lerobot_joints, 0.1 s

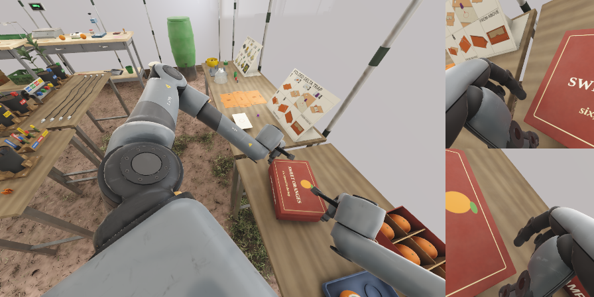R joints 70 53 -95 123 29 -77 109, 512 -57 105, 0 0 -100, 99 -14 0, 38, tips 17 8 123, 27 81 125, 6 44 74, -13 40 66. L joints 71 76 -101 119 31 -52 97, 569 223 105, 0 0 -100, -99 -15 0, 30, tips 17 -14 124, 26 -78 125, 6 -43 74, -13 -41 66. Torso joints 740. Base. Head 48 48. Camera 103 59 644, 45 50 -74, 74 -67 0
{"right_j1.pos": 69.9, "right_j2.pos": 53.0, "right_j3.pos": -95.3, "right_j4.pos": 123.2, "right_j5.pos": 29.5, "right_j6.pos": -76.6, "right_j7.pos": 109.3, "right_grip.pos": 40, "right_thumb_x.pos": 16.8, "right_thumb_y.pos": 7.9, "right_thumb_z.pos": 123.5, "right_index_x.pos": 26.7, "right_index_y.pos": 81.4, "right_index_z.pos": 124.8, "right_middle_x.pos": 5.6, "right_middle_y.pos": 43.8, "right_middle_z.pos": 74.4, "right_ring_x.pos": -13.1, "right_ring_y.pos": 39.9, "right_ring_z.pos": 66.3, "left_j1.pos": 71.2, "left_j2.pos": 75.7, "left_j3.pos": -100.6, "left_j4.pos": 119.3, "left_j5.pos": 30.8, "left_j6.pos": -52.5, "left_j7.pos": 97.1, "left_grip.pos": 31, "left_thumb_x.pos": 17.1, "left_thumb_y.pos": -14.2, "left_thumb_z.pos": 123.5, "left_index_x.pos": 26.4, "left_index_y.pos": -78.2, "left_index_z.pos": 125.2, "left_middle_x.pos": 5.6, "left_middle_y.pos": -43.5, "left_middle_z.pos": 74.5, "left_ring_x.pos": -13.1, "left_ring_y.pos": -40.5, "left_ring_z.pos": 66.1, "t1.pos": 740.2, "forward.pos": 0.0, "left.pos": 0.0, "turn_left.pos": 0.0, "pan.pos": 48.1, "tilt.pos": 47.9}

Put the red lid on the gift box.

{"right_j1.pos": 71.6, "right_j2.pos": 59.0, "right_j3.pos": -92.3, "right_j4.pos": 128.9, "right_j5.pos": 33.3, "right_j6.pos": -77.7, "right_j7.pos": 106.6, "right_grip.pos": 37, "right_thumb_x.pos": 16.8, "right_thumb_y.pos": 10.2, "right_thumb_z.pos": 123.5, "right_index_x.pos": 26.9, "right_index_y.pos": 81.5, "right_index_z.pos": 124.8, "right_middle_x.pos": 5.6, "right_middle_y.pos": 43.9, "right_middle_z.pos": 74.0, "right_ring_x.pos": -13.3, "right_ring_y.pos": 40.1, "right_ring_z.pos": 65.9, "left_j1.pos": 74.2, "left_j2.pos": 80.7, "left_j3.pos": -99.0, "left_j4.pos": 122.0, "left_j5.pos": 36.7, "left_j6.pos": -52.2, "left_j7.pos": 91.8, "left_grip.pos": 31, "left_thumb_x.pos": 17.0, "left_thumb_y.pos": -14.3, "left_thumb_z.pos": 123.5, "left_index_x.pos": 26.5, "left_index_y.pos": -78.0, "left_index_z.pos": 125.1, "left_middle_x.pos": 5.6, "left_middle_y.pos": -44.1, "left_middle_z.pos": 74.0, "left_ring_x.pos": -13.2, "left_ring_y.pos": -40.6, "left_ring_z.pos": 66.3, "t1.pos": 740.2, "forward.pos": 0.0, "left.pos": 0.0, "turn_left.pos": 0.0, "pan.pos": 48.0, "tilt.pos": 47.9}
